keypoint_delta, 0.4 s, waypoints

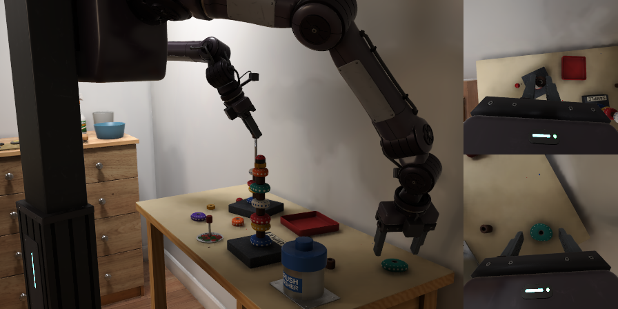R 357 403 926, -3 92 39, 100 0 7, 73. L 70 203 1344, 50 85 15, 30 0 -95, 19. Base. Camera 1214, 0 20 98, 100 2 0

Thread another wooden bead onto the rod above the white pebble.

R500500500 L501509501494499518506499482 B500500500
